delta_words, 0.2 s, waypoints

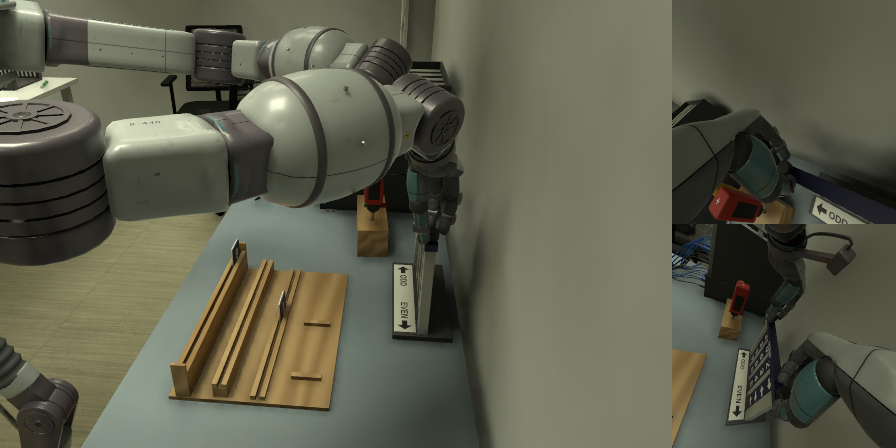R 155 420 776, 1 100 -1, 54 0 84, 28, tips 21 34 153, 30 82 154, 6 82 155. L 179 423 993, 0 100 -1, -74 0 -67, 26, tips 22 -35 153, 30 -81 154, 6 -82 154. Base. Camera 1433, 0 47 88, 100 0 0

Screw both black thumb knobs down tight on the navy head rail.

R down 1 near 1 ccw 14 close 7t500504500i500496500m500495500 L right 1 tipaway 1 ccw 15 close 7t499496500i500504500m500505500 B500500500
